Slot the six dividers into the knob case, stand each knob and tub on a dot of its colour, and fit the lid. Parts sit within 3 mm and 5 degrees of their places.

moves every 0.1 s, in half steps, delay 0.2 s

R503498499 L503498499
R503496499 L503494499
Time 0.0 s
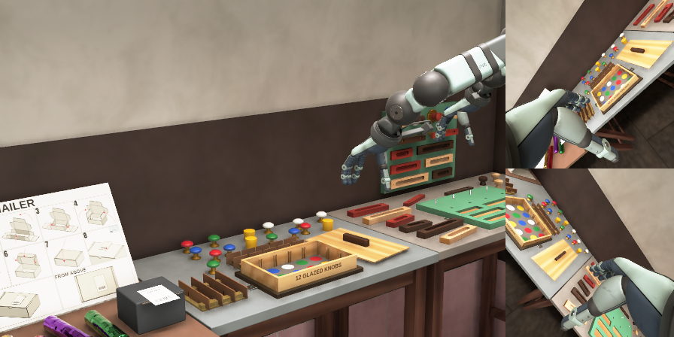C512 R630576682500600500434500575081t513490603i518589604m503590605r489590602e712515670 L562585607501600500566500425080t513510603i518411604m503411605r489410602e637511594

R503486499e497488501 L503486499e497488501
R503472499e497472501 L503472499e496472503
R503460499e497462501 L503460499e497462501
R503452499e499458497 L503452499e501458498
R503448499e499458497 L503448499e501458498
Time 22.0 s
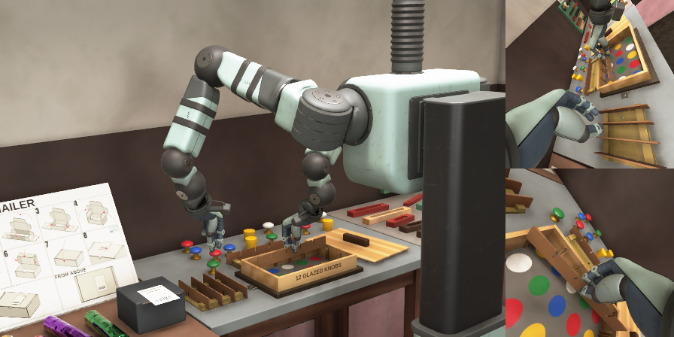C512 R523646673500600505438496579000t512536605i522545605m505545605r492536547e566545680 L473628631501600499473500404013t513474604i520448605m505448605r492466555e481519615

hold
Rm499481487
hold
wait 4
R503498499501506498500
R503498499501512498500
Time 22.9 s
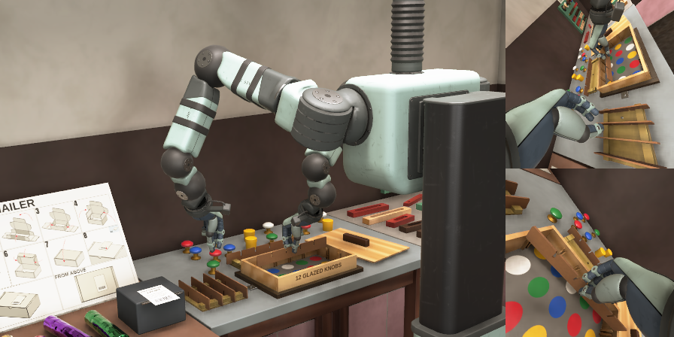C512 R523645673499600505441495580000t512536605i522545605m505545605r492536547e565546679 L473628631501600499473500404013t513474604i520448605m505448605r492466555e481519615

hold
hold
hold
hold
hold
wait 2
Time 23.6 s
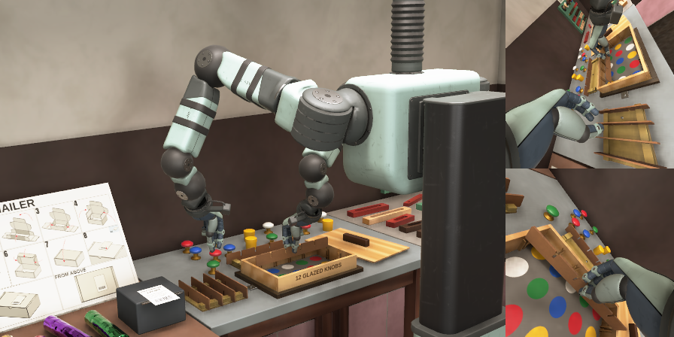C512 R523645673500600505444495583000t512536605i522545605m505545605r492536547e564547678 L473628631501600499473500404013t513474604i520448605m505448605r492466555e481519615

R504500500502502501500
R504502500t506536478m499480487
R503506499
R503510499
R503510499
R503508499
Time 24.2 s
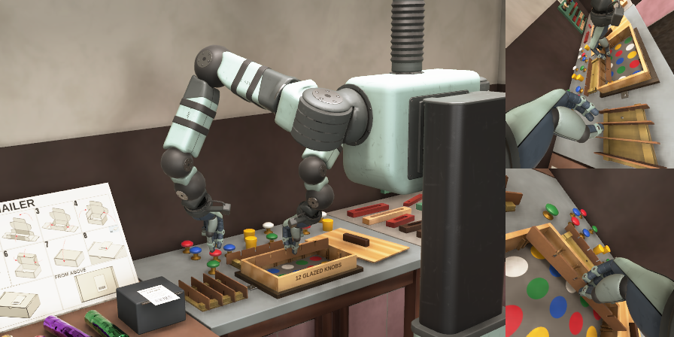C512 R523647673500600506445495583000t512536605i522545605m505545605r492536547e564548677 L473628631501600499473500404013t513474604i520448605m505448605r492466555e481519615

R503504499
hold
hold
hold
hold
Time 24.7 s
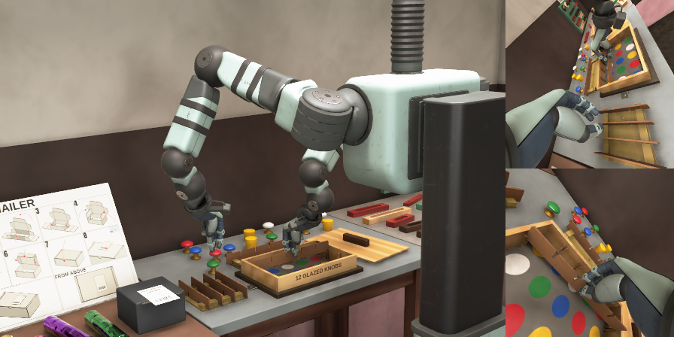C512 R523648673500600506445495583000t512536605i522545605m505545605r492536547e564549677 L473628631501600499473500404013t513474604i520448605m505448605r492466555e481519615

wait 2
R503512499
R503522499
R503524499
R503520499
R503516499
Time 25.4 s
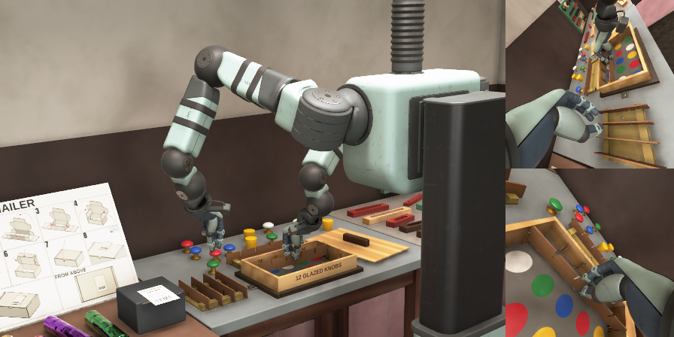C512 R523652673500600506445495583000t512536605i522545605m505545605r492536547e564552676 L473628631501600499473500404013t513474604i520448605m505448605r492466555e481519615

R503512499t507536478m499480486
hold
hold
hold
R503504499
R503508499
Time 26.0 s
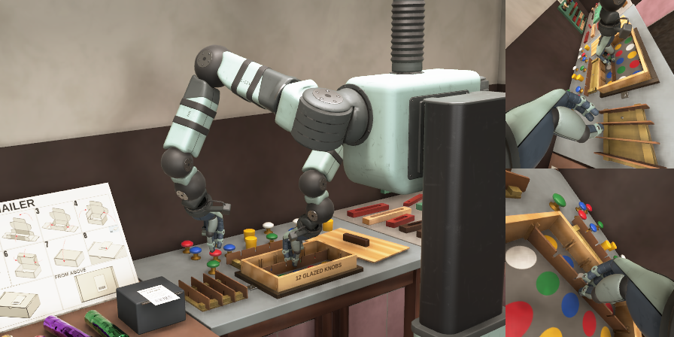C512 R523655673500600506445495583000t512536605i522544605m505545605r492536547e563554676 L473628631501600499473500404013t513474604i520448605m505448605r492466555e481519615

R504512500
R504514500
R504514500
hold
R504510500t506537476i494484492m499483490
R504506500
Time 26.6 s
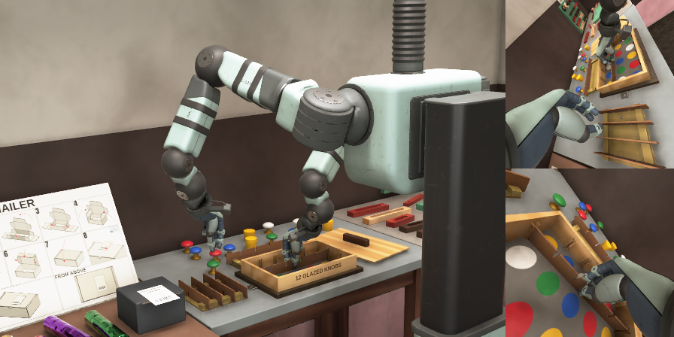C512 R523655673499600507445494583000t512535605i522544605m505545604r492536547e563554676 L473628631501600499473500404013t513474604i520448605m505448605r492466555e481520616

hold
hold
hold
Rt503520491i498491496m499490495
R504506500499502497500t500499500i500499500m500499500
Ri500501500m501500500
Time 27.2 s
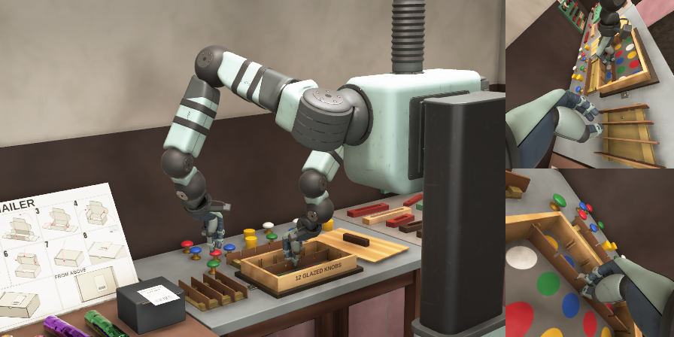C512 R523655673499600506445494583000t511536604i519545605m505545605r492536547e563554676 L473628631501600499473500404013t513474604i520448605m505448605r492466555e482520615

Rm501501500
Rt500500499i500501500
Ri500501500m500501500
Rt500496500i500505500m500505500
Rt501492500i500508500m500508500r500499504
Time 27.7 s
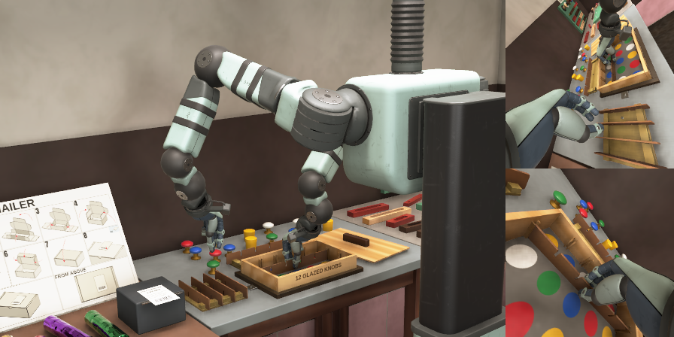C512 R523656673501600506446495584001t511533604i519547605m505547605r492536547e563555675 L473628631501600499473499404013t513474604i520448605m505448605r492466555e482519616

Ri501506500r500498505
Rt501496500i501503500m500502500r500498506
Ri501499500m500499500r500499505
Rm500498500
R503484499i500499500r500500502
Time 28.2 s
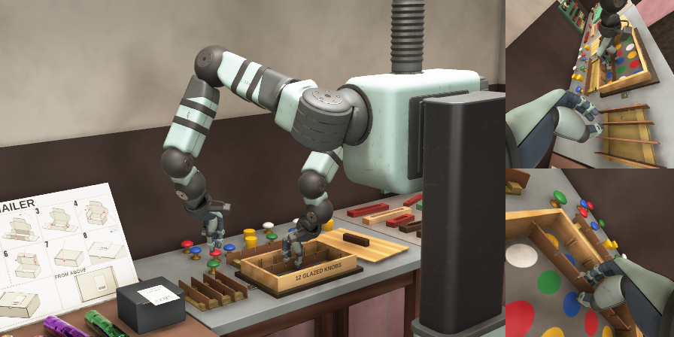C512 R523656673501600506446495584015t512526604i520553605m505553605r492534554e563555675 L473628631501600499473500404013t513474604i520448605m505448605r492466555e482519615

R503458499
R494436513r500500501e510454522
R479428535497498501500
R461442559496498500500
R446470578494496499500
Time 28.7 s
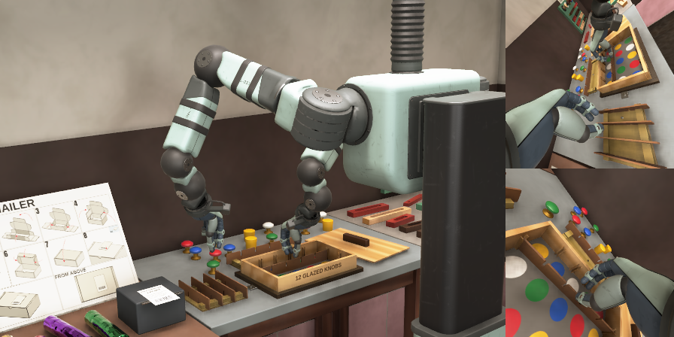C512 R521644677500600505445496583014t512526605i520552605m505553605r492534555e565545679 L473628631501600499473500404013t513474604i520448605m505448605r492466555e481519615

R436492589493496501500
R435506591495496502500
R451520572496496500500
R471532544497496501500
R488530521
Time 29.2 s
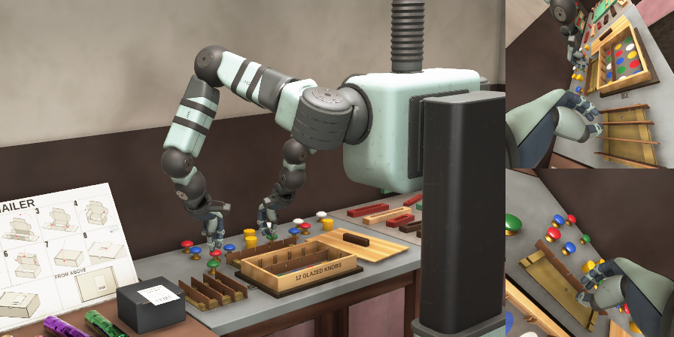C512 R505643699501600500442501582014t512526605i520552605m505553605r492534555e568545682 L473628631501600499473499404013t513474604i520448605m505448605r492466555e481519615

R499514506
R503502499
hold
hold
hold
hold
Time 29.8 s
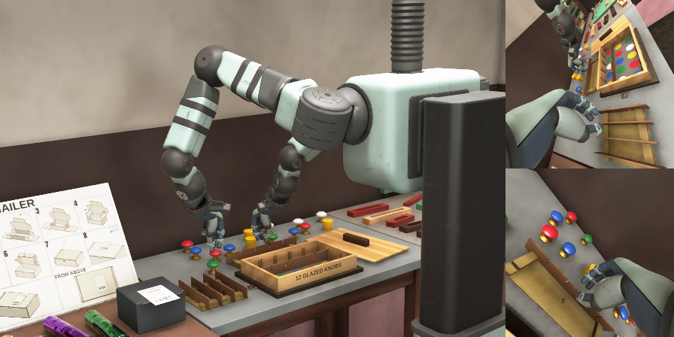C512 R503647702500600500442500581014t512526605i520552605m505553605r492534555e567549681 L473628631501600499473500404013t513474604i520448605m505448605r492466555e481519615

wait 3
R502514501
R500530500
R500534500498500499500
R499528502
R502516501
hold
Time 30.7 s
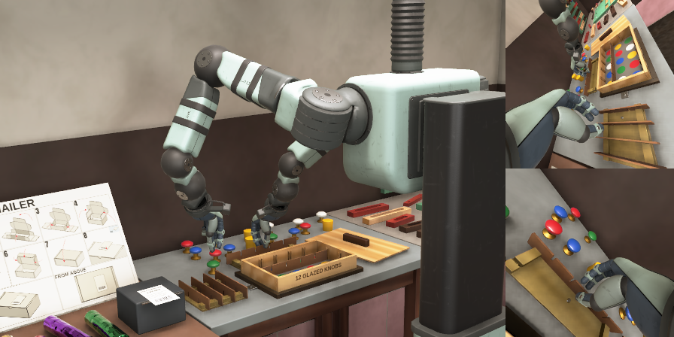C512 R502653702501600499442501581014t512526605i520552605m505553605r492534555e566555679 L473628631501600499473499404013t513474604i520448605m505448605r492466555e481519615

R503498499
hold
Rt500502500i500499500m500498500
Rt500505500i500496500m500495500
Rt500505500m500495500
Rt500505500i500495500m500494500
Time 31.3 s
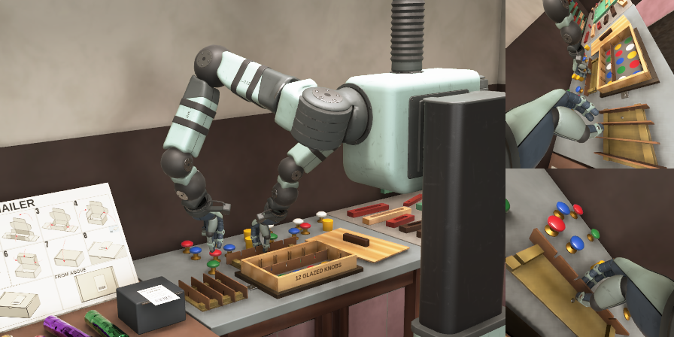C512 R502654702500600499442501581011t512528605i520551605m505551606r492534555e566556678 L473628631501600499473500404013t513474604i520448605m505448605r492466555e481519615

Rt500505500i500495500m500494500
Rt500505500i500495500m500494500
Rt500502500i500495500m500499499
R503490499t500504498i499499499m500497498
R504482500t501507497i499498498m500496497r500500498
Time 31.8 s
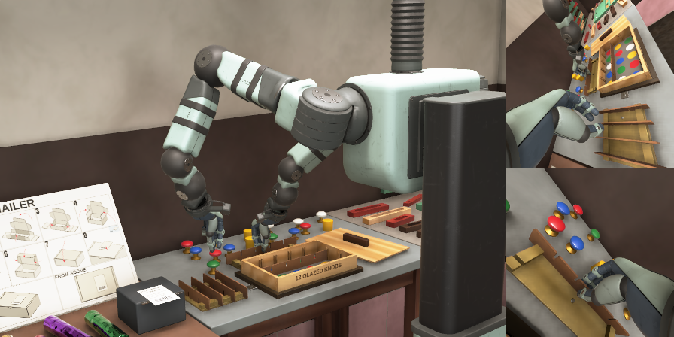C512 R502654702500600499442501581001t512532605i521545606m505545606r492534555e566556678 L473628631501600499473500404013t513474604i520448605m505448605r492466555e481519615

R504464500t501508497
R508448493t501508498i499497499m500495498r500500497
R523438471e514446522
R542442449r500500498e518444524
R555460431501500498500e509458513
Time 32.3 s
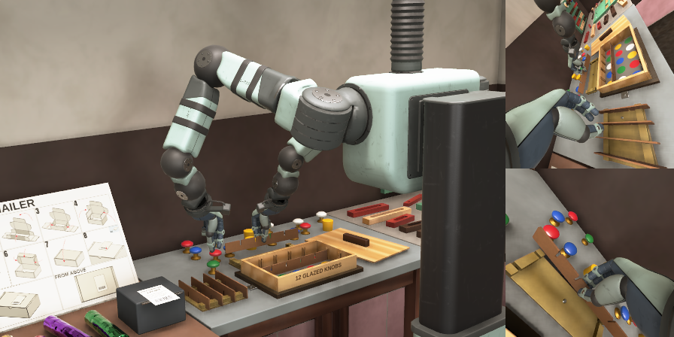C512 R505642698500600499442501581000t513533605i520546605m506544606r492534552e568546682 L473628631501600499473499404013t513474604i520448605m505448605r492466555e481519615

R562480419r500500498e505476504
R564494415503500499500
R564498415504500497500
R561502416r500501499
R559504422501500498500
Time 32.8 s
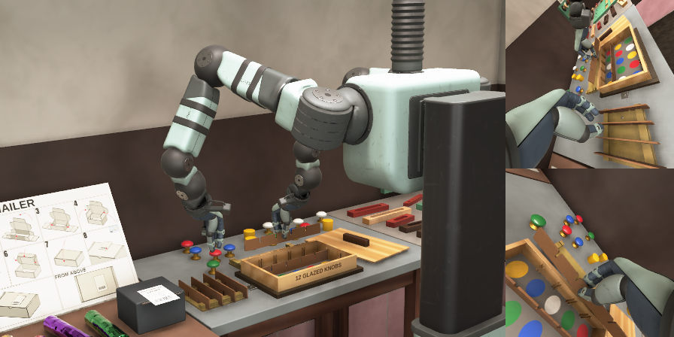C512 R520638678502600501441500581000t513533605i520546605m506544606r492534550e568539682 L473628631501600499473500404013t513474604i520448605m505448605r492466555e481519615

R547508438
R533512458
R518508480
hold
R503500499
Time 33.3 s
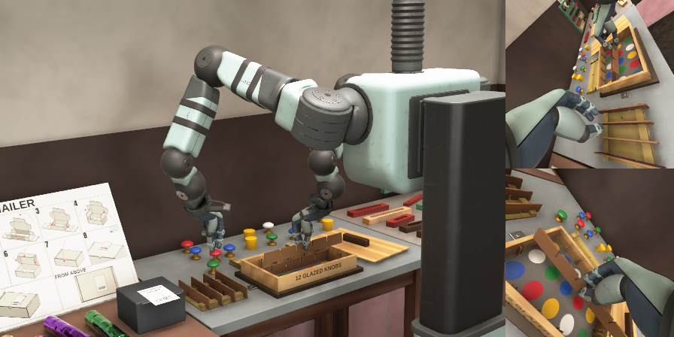C512 R530640664502600501442500581000t513533605i520546605m506544606r492535550e563543677 L473628631501600499473500404013t513474604i520448605m505448605r492466555e481519615

hold
hold
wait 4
R504506500502492501500
R504510500505486503500
R503506499504490502500
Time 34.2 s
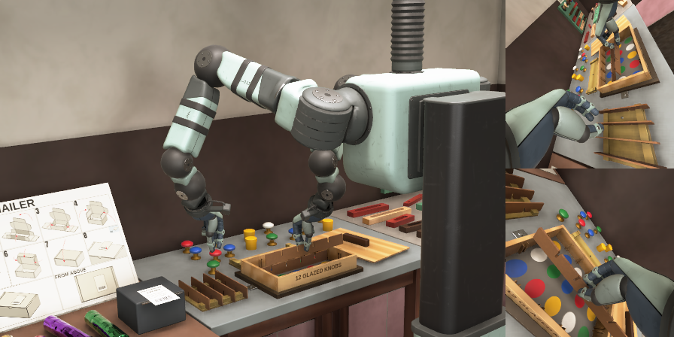C512 R530641664503600501441500581000t513533605i520546605m506544606r492535550e563543677 L473628631501600499473500404013t513474604i520448605m505448605r492466555e481519615

hold
hold
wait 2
R503502499
R503506499499500502500
R503508499
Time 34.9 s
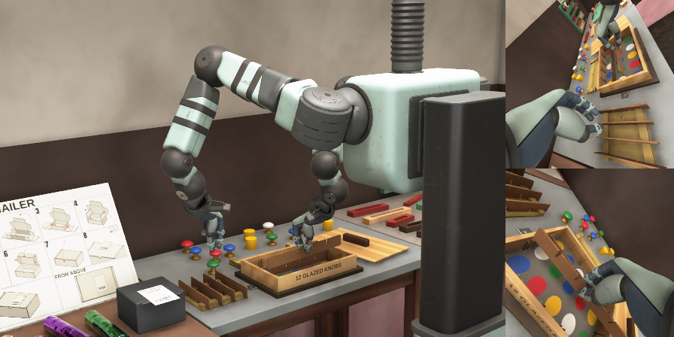C512 R530642664502600503436499577000t513533605i520546605m506544606r492535550e563544677 L473628631501600499473500404013t513474604i520448605m505448605r492466555e481519615

R503510499
R502506496
R500502496
R501504498498500504500e508510511
R503506499497500507500
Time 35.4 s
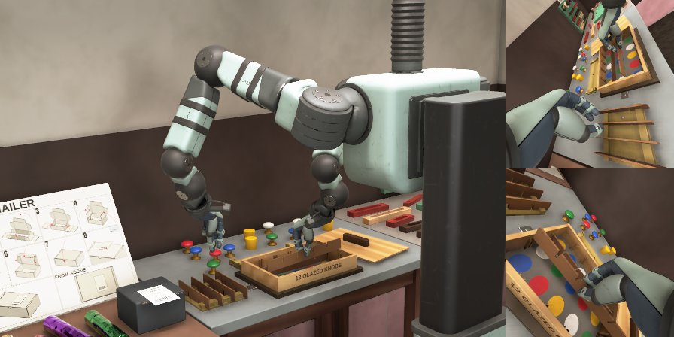C512 R530644663501600503436498577000t513533605i520546605m506544606r492535550e563545676 L473628631501600499473499404013t513474604i520448605m505448605r492466555e481519615

hold
R504500500
hold
hold
hold
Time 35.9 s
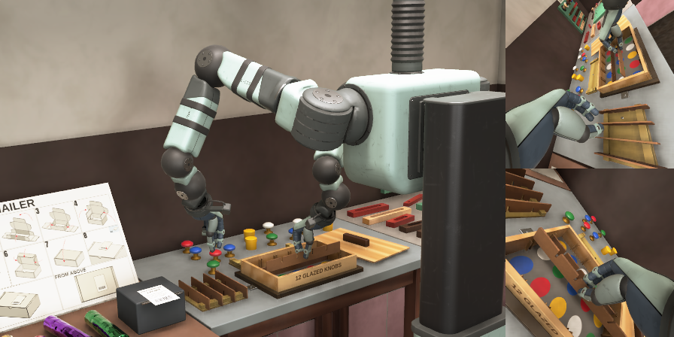C512 R530646663498600501436498577000t513533605i520546605m506544606r492535550e564547678 L473628631501600499473499404013t513474604i520448605m505448605r492466555e481519615

hold
hold
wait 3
R503500499498498499500
R503506499
R503510499
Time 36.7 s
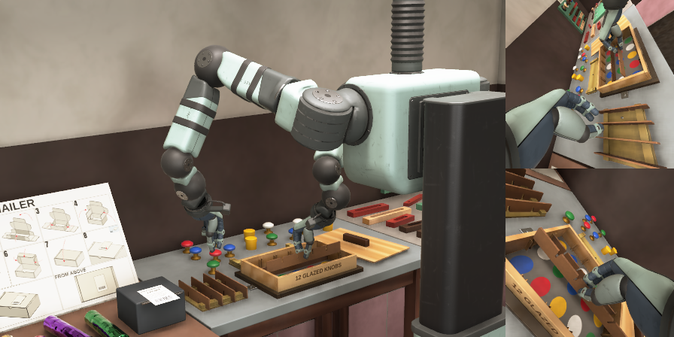C512 R530646663498600501436498577000t513533605i520546605m506544606r492535550e565547678 L473628631501600499473500404013t513474604i520448605m505448605r492466555e481519615

R503510499
R503510499
hold
hold
hold
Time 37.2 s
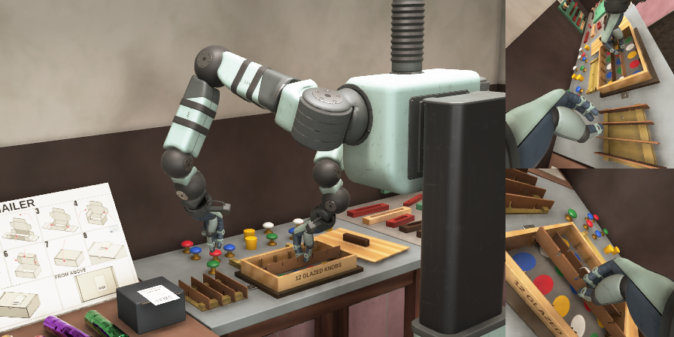C512 R530648663499600501436499576000t513533605i520546605m506544606r492535550e565548678 L473628631501600499473500404013t513474604i520448605m505448605r492466555e481519615

hold
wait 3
R503512499t500508497i500497499m499495498r500501499
R502522501498500499500
R502524501
R503520499
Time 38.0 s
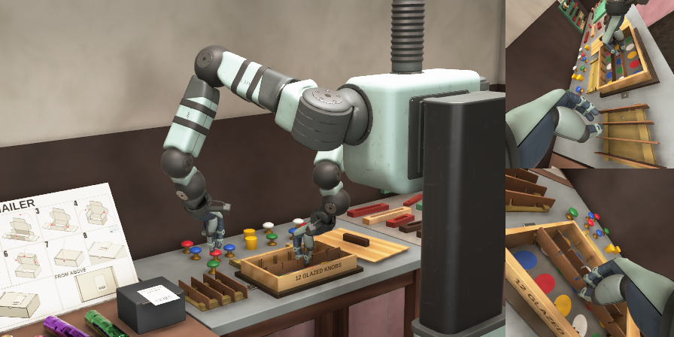C512 R530651663499600500436499576000t513533605i520546605m506544606r492536549e565550678 L473628631501600499473500404013t513474604i520448605m505448605r492466555e481519615

R503516499
R503512499
hold
hold
R503504499t500511496i499495498m499494497
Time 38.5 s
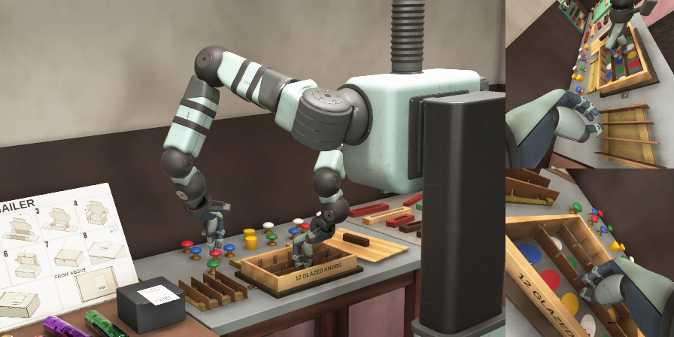C512 R530655664499600500435499576000t513533605i520545605m506544606r492536549e565553678 L473628631501600499473500404013t513474604i520448605m505448605r492466555e481519615

R503510499t502523490i497490496m498489494r500499501
R503512499t504534481i496484493m498483490r500499500
R504514500t506537477i495483492m499483489r500500499
Ri497483491m502484490
Ri497482490m499482488
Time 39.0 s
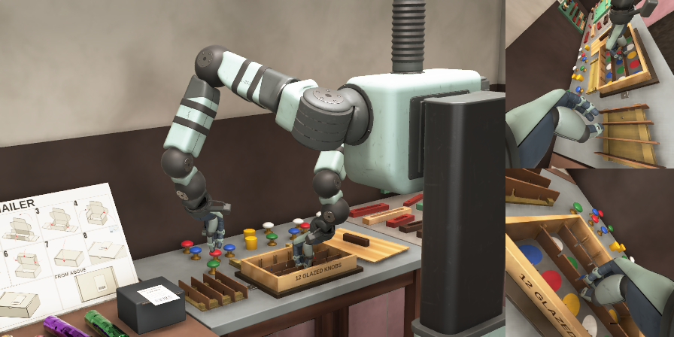C512 R530656663498600500435499576000t512534604i519544605m505543605r492535548e565553677 L473628631501600499473500404013t513474604i520448605m505448605r492466555e481520615

R504508500r500501499
R504504500
hold
hold
hold
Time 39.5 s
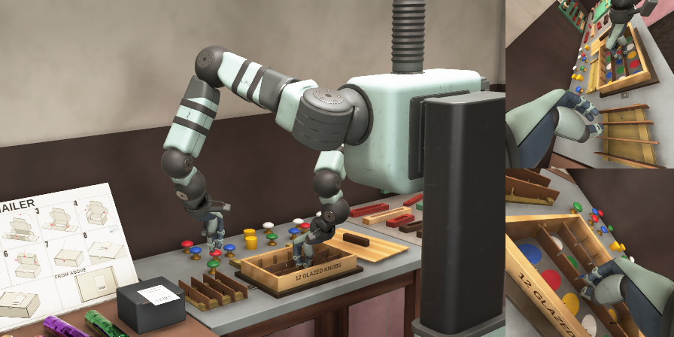C512 R530655664499600500436499576000t513534604i520544605m505543605r492536547e565553678 L473628631501600499473500404013t513474604i520448605m505448605r492466555e481520615

Rt502520491i498491496m499491495
Rt500499500i500499500m500499500
Ri500501500m500501500
hold
R504504497t500500499i500501500m500501500
Ri500501500m500501500
Rt500496500i500505500m500505500
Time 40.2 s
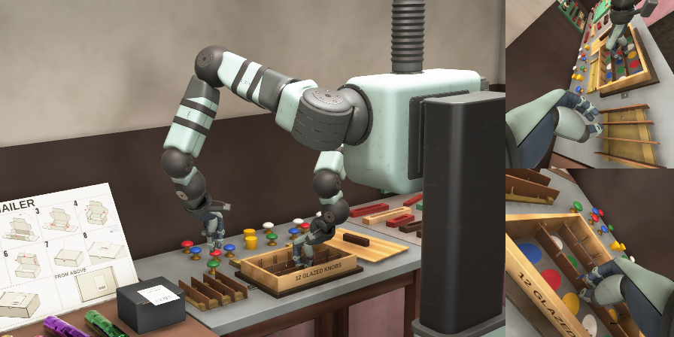C512 R530656664499600500436499576001t513531605i520545605m506544605r492536547e565554677 L473628631501600499473499404013t513474604i520448605m505448605r492466555e481520615

Rt500494500i500508500m500509500r500499504
Rm499508500r500498505
Rt500498500i500503500m499504500r500498506
Rr500499504
Ri500499500m500499500r500499503
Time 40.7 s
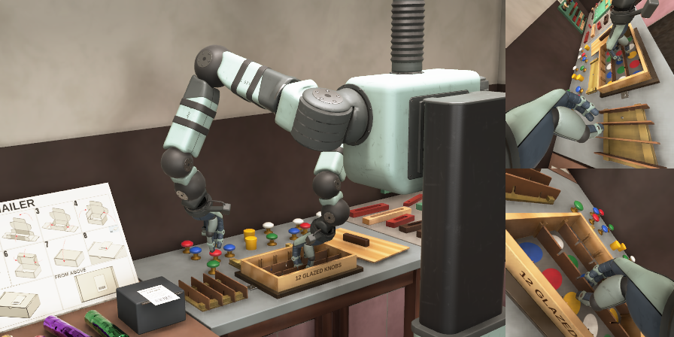C512 R530656663499600500436499576014t513526604i520553605m505553605r492535552e565554677 L473628631501600499473500404013t513474604i520448605m505448605r492466555e481519615

R503484499 L495506496500508500500
R503458499 L482520492502524501500
R505430503500498500500r500500501 L470532488502540501500
R508406506500492500500 L462538487500554500500
R523404522500482500500e543412545 L464542488500560500500
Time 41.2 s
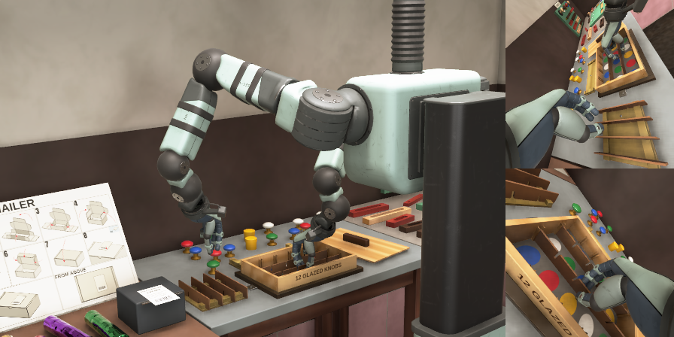C512 R530650663499600500435500576013t513526604i520552605m505552605r492534555e565547679 L470631630501600500461500408013t513474604i520448605m505448605r492466555e478526614

R547418542500472500500 L468546487501562503500
R565444555498468499500 L477544492501550503500
R572472558498468499500 L490536498502528501500
R570490557498466499500e631464555 L498530499500512500500
R570496559500464500500e615464532 L501516498
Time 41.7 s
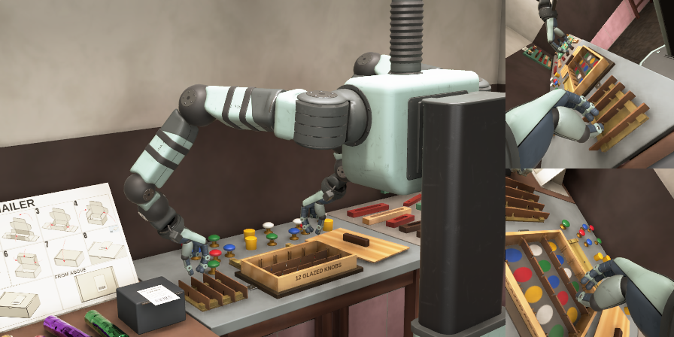C512 R541630673499600499420500560013t513526604i520552605m505552605r492534555e590527696 L461644627500600499421500439013t513474604i520448605m505448605r492466555e472544609

R570496564500462500500
R572498567500460500500 L501500498
R579498572500458500500
R582500574500462500500
R581500573500466500500
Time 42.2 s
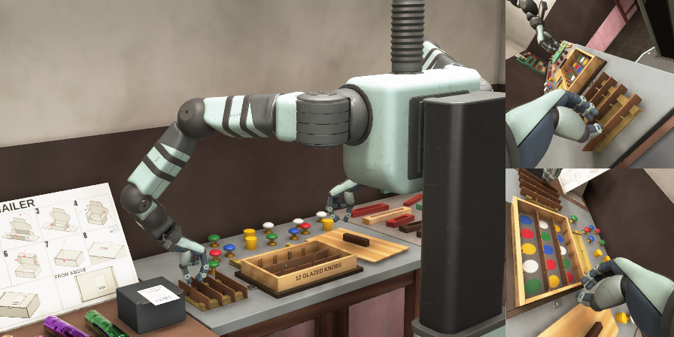C512 R561629691500600499404501529013t513526604i520552605m505552605r492534555e624521701 L461647627501600499419500442013t513474604i520448605m505448605r492466555e472547608

R569500561500474500500
R550498543498484499500
R530498525498492499500
hold
hold
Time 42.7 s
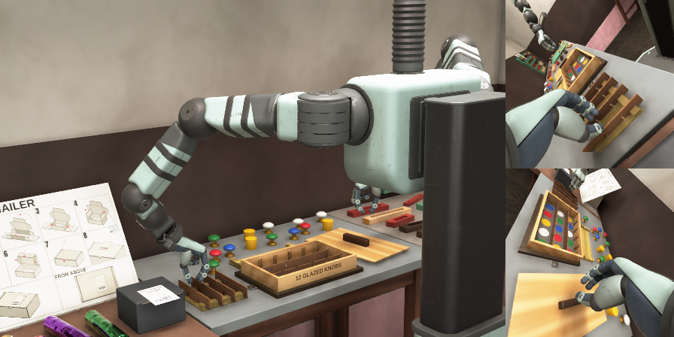C512 R579629708500600499400500505013t513526604i520552605m505552605r492534555e638520699 L461647627500600499419500442013t513474604i520448605m505448605r492466555e472547608

hold
hold
hold
R499500497 L501498498
hold
R499500497
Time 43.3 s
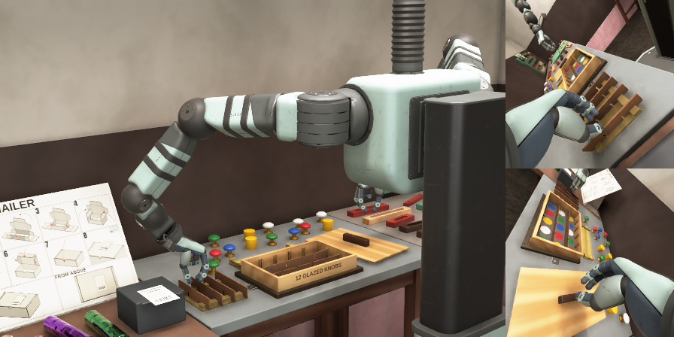C512 R579629708500600499400500505013t513526604i520552605m505552605r492534555e637520699 L461647627500600499419500442013t513474604i520448605m505448605r492466555e472547609

hold
hold
L501516494
L501532489501502503500
L500536487
